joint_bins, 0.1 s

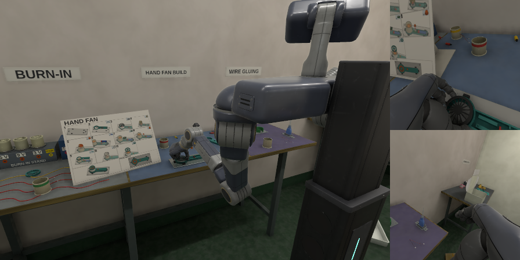R joints 96 75 -44 127 44 -105 75, 355 -492 333, 50 -14 -85, 26 -91 31, 96, tips 15 -12 123, 21 106 124, 4 106 125, -13 107 122, -28 104 102. L joints -38 26 44 95 -23 -70 43, 579 187 33, 29 -30 -91, -71 -70 0, 37, tips 16 -10 125, 15 -80 125, 6 -44 65, -10 -42 57, -22 -41 52. Torso joints 535. Base. Camera -360 536 533, 86 -40 -32, -42 -91 1

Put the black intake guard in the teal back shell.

128 128 128 128 128 128 128 255 128 128 128 128 128 128 128 128 128 128 128 128 128 128 128 128 128 128 128 128 128 128 61 128 131 128 128 125 129 128 128 128 128 128 128 128 128 128 128 128 128 128
